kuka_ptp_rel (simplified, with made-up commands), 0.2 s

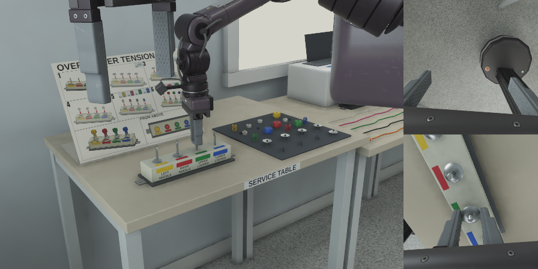R joints 93 32 -113 91 -68 2 106, 499 -156 928, 0 0 -100, 67 -74 0, 26. L joints 28 138 -11 131 -77 46 120, 286 394 1220, 0 0 -100, 0 -100 0, 110. Torso joints 810. Base. Camera 37 742 1308, 42 -84 -34, -90 -43 -3

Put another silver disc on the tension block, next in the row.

R: PTP_REL {A1 -0.57, A2 -0.20, A3 -0.17, A4 -0.47, A5 0.46, A6 -0.31, A7 -0.23}
R: GRIP(0.3)
